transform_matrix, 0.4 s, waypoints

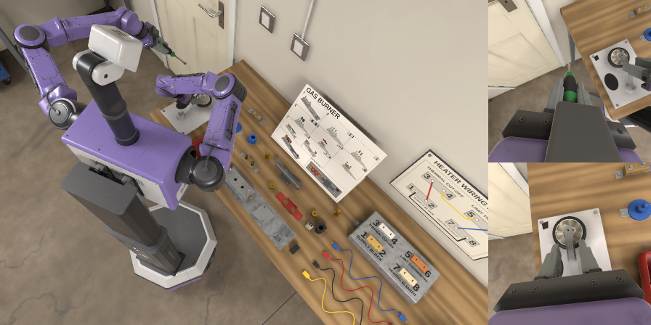R 497 48 86, 51 -25 -82, -44 -90 0, 36. L 602 239 211, 40 -42 -82, -85 -50 -16, 25. Base. Camera -275 -451 1250, 44 13 -89, 40 -92 7
right matrix: 0.736 -0.442 0.513 0.497 -0.365 -0.897 -0.250 0.048 0.571 -0.003 -0.821 0.086; gripper: 0.036
left matrix: 0.344 -0.851 0.397 0.602 -0.756 -0.501 -0.421 0.239 0.557 -0.155 -0.816 0.211; gripper: 0.025
base: 0.000 0.000 0.000

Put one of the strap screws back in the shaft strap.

right matrix: 0.843 -0.328 0.427 0.515 -0.252 -0.941 -0.224 0.000 0.475 0.081 -0.876 0.108; gripper: 0.013
left matrix: 0.343 -0.851 0.397 0.602 -0.756 -0.501 -0.421 0.239 0.558 -0.156 -0.815 0.212; gripper: 0.009
